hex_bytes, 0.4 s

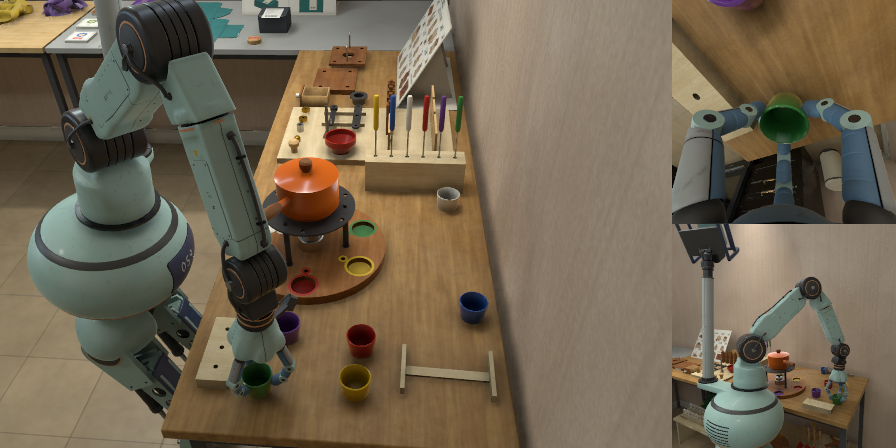R -164 842 645, -10 99 1, 42 5 -91, 47, tips 0 -32 146, 28 16 146, -27 16 146. Base. Camera 882, -2 62 79, 100 3 0

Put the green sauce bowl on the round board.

AEC7026377EC7F572EC59800800800800800800800800800800800800
